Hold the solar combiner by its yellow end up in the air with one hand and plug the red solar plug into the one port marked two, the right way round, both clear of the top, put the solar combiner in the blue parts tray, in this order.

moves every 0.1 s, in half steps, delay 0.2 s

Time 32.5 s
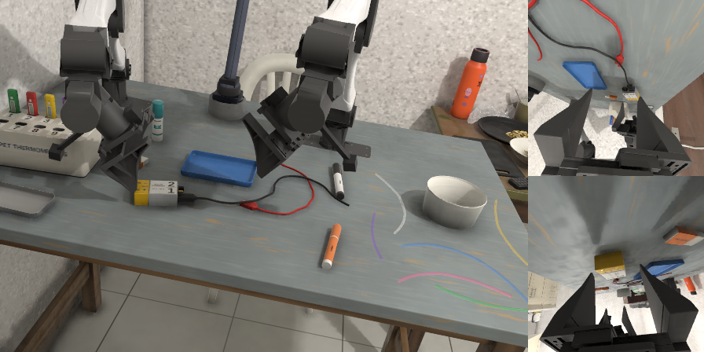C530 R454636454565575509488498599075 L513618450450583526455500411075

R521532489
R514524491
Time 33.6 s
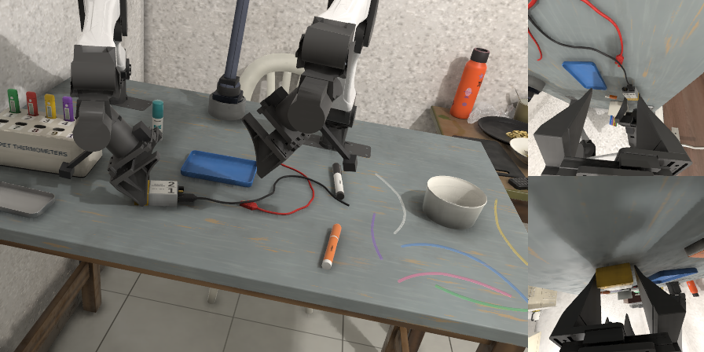C530 R457642453566574508488499599050 L513618450450583526455500411075

R504502501501500499490
R504504501501500499490
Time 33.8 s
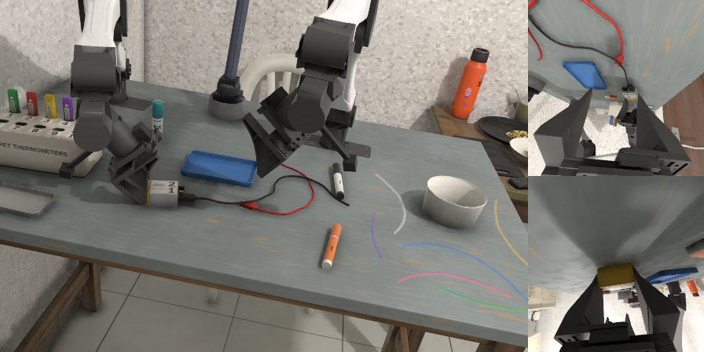C530 R457642452566574508488499599050 L513618450450583526455500411075

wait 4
R503488506 L496500502501502501475
R503472508503500500500
R502448510501502501500
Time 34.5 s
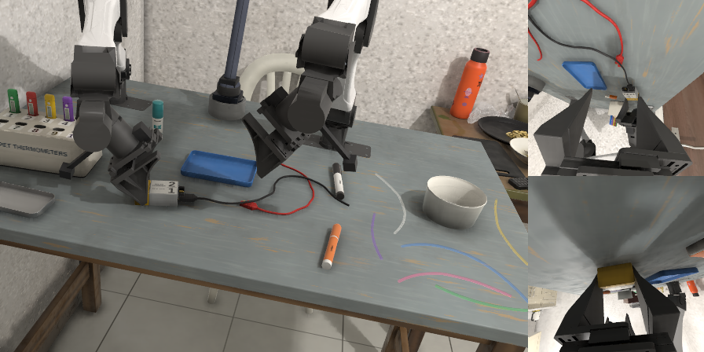C530 R457642452566574508488499599050 L513618450450583526455500411069

R499422513502502504500 L497500503
R502400524496502507500
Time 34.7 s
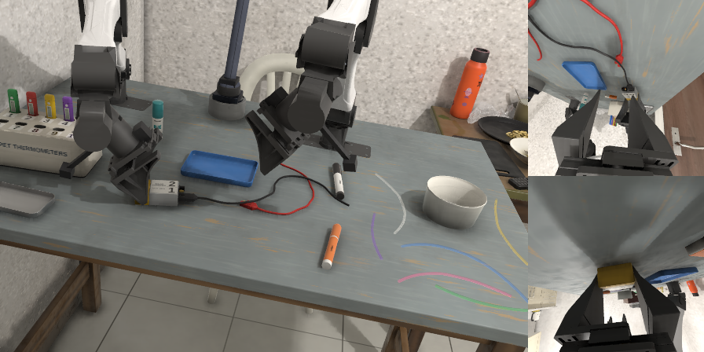C530 R458640452566574508488500599050 L513618450450583526455500411050

R506382538493502510500
R511368548484504512500
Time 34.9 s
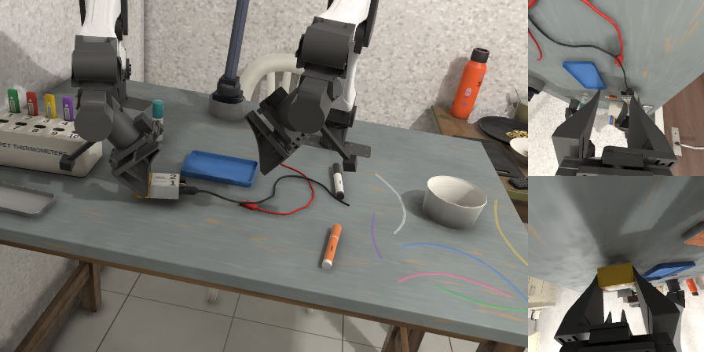C530 R458633452566575506488502599050 L513618450450583526455501411050

R514360550475506512500
R517368559468510511500
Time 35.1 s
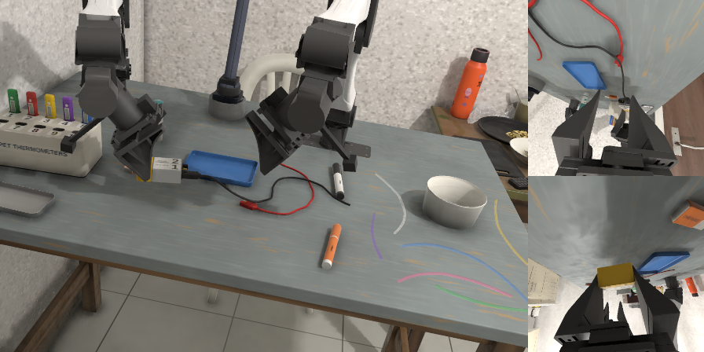C530 R459623455564577504488505599050 L513618450450583526455501411050

R521384563461512510500
R527408571454518506500
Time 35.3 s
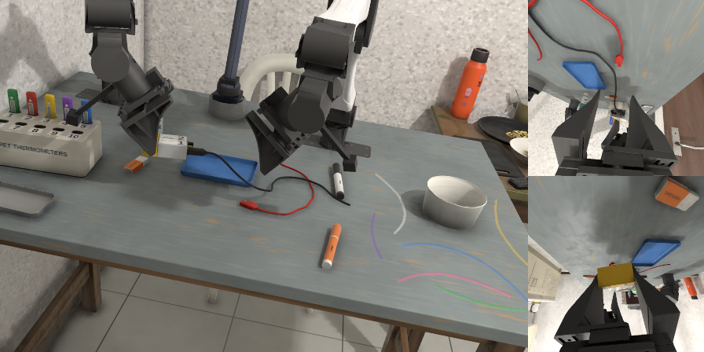C530 R461613461562578498488511599050 L513618450450583526455501411050

R530428574445522501500
R533460568440526494500 L494506500500500503500
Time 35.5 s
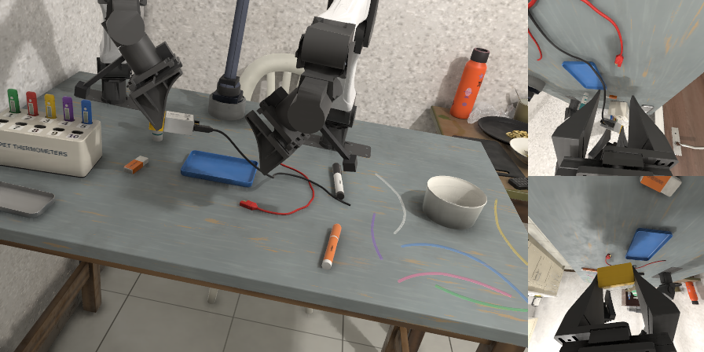C530 R462605469560579491489519598050 L513618450450583526455501411050

R535492554437528486500 L492514500499498501500
R534534531442530480500 L486528503
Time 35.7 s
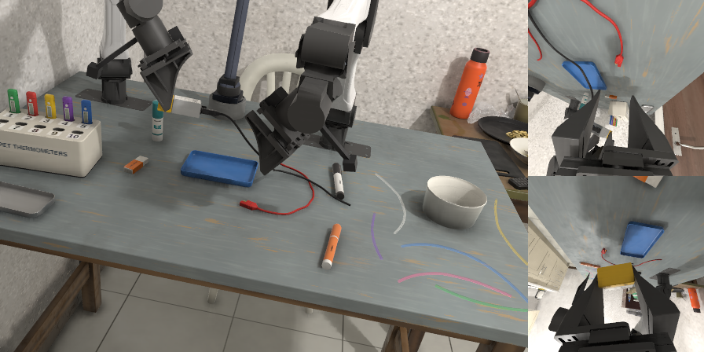C530 R464602479559579482491529595050 L513618450450583526455501411050

R530560511447528475500 L480540504
R529556492454524474500 L477548501
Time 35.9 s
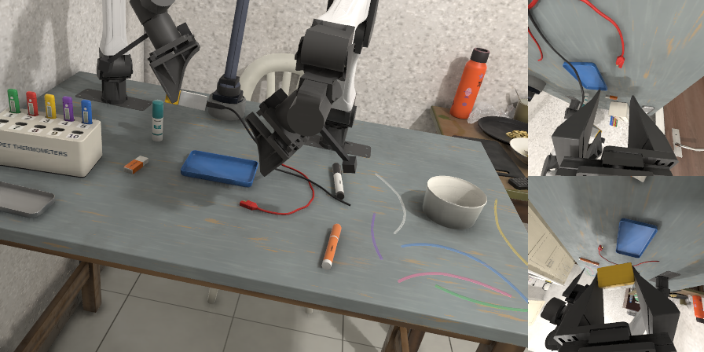C530 R466607486559576472495538592050 L513620451450582527454502411050

R527532476458520475500 L479552497
R527496465 L481546494493498502500
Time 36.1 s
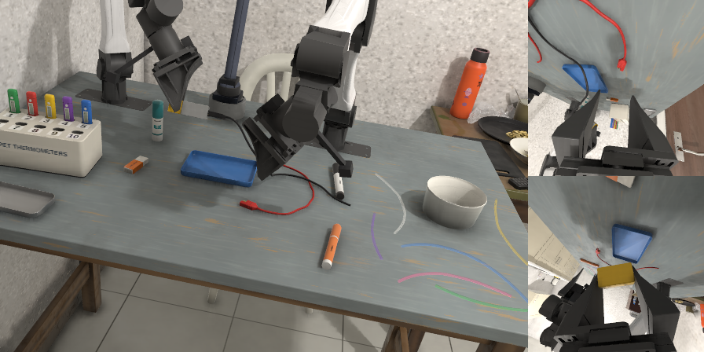C530 R466616491558573464500544590050 L512623452451582528454503411050

R524474462 L483536492
L487522491
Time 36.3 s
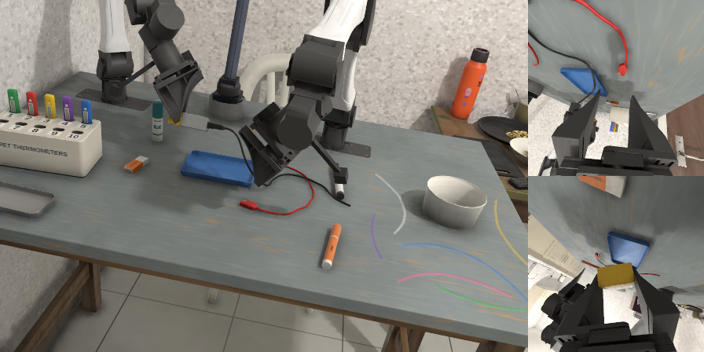C530 R467620490560569458505549587050 L511628453451583528454503411050

hold
hold
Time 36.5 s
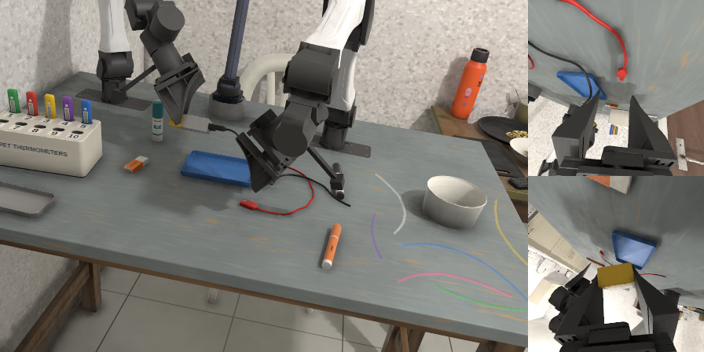C530 R469618488561565454508553584050 L510630453451583527454502411050

hold
hold
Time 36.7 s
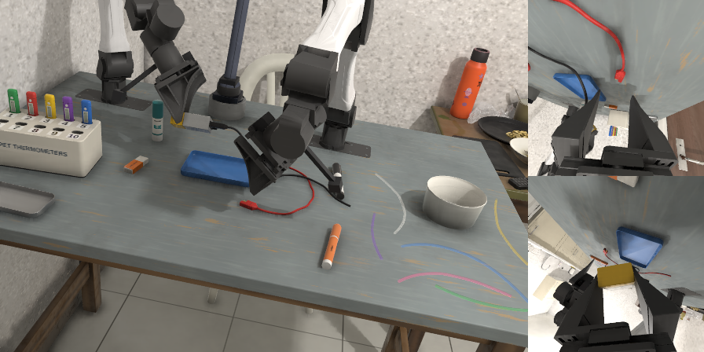C530 R469618488561563452509554583050 L509631453450583526454501411050

L500506497496498499490
L500516500494498497500
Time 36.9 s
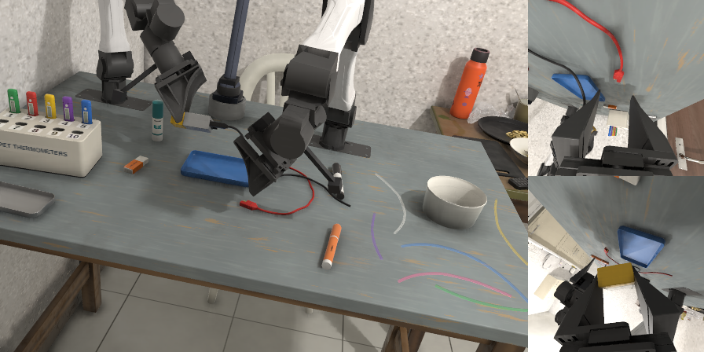C530 R469617487561563452509555583050 L509631452450583526454500411050

L499530501490498496500
L497538497487498496500
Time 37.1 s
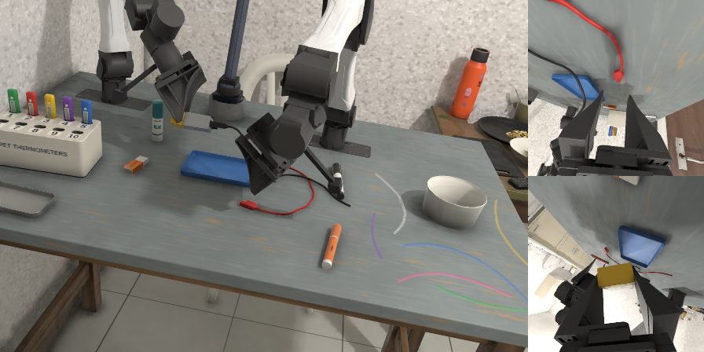C530 R469617487561563452509555583050 L509631453450583526455500411040

L495542493486498498500
L492542488486498498500
